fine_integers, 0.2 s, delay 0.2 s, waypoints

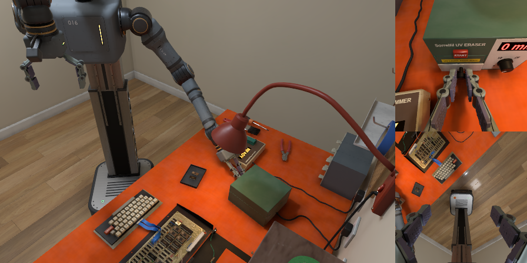R 608 23 1326, 0 0 -100, 0 -100 0, 106. L 500 622 795, 62 47 -63, 61 -80 0, 16. Camera 1295 290 1704, -77 12 -62, 13 99 4
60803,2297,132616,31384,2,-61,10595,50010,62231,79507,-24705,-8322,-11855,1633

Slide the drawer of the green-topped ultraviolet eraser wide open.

60839,2289,132681,31400,5,-24,10600,46582,59705,79724,-24700,-8163,-11882,41
